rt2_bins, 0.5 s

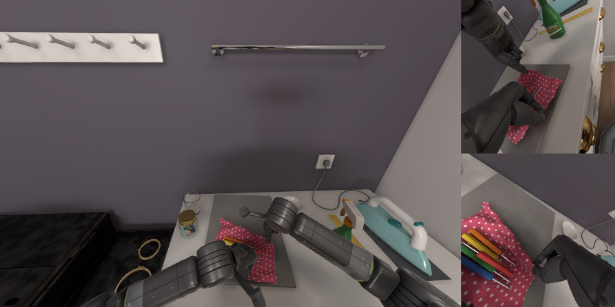R 471 -119 286, -13 2 -99, 97 -18 -14, 0, tips 13 39 124, 17 52 126, 6 45 63, -10 43 56, -22 42 51. L 359 -30 265, 0 0 -100, -79 62 0, 0, tips 14 -39 126, 18 -50 125, 6 -45 63, -10 -43 56, -22 -42 51. Base. Camera 94 3 822, 89 4 -44, 4 -100 0

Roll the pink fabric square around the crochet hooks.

0 125 128 127 128 128 128 254 128 128 128 128 128 128 128 128 128 128 128 128 128 128 128 125 128 128 128 128 127 255 128 128 128 128 128 128 128 128 128 128 128 128 128 128 128 128 128 128
